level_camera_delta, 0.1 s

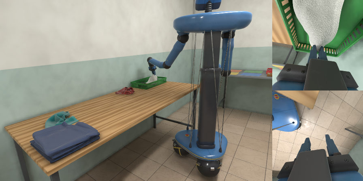R 886 415 2018, -3 99 15, 9 -15 98, 50. L 232 375 2253, 27 91 32, -77 0 64, 10. Base. Camera 505, -1 26 97, 100 5 0

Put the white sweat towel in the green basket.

R500500500 L506512509496500504496 B500500500
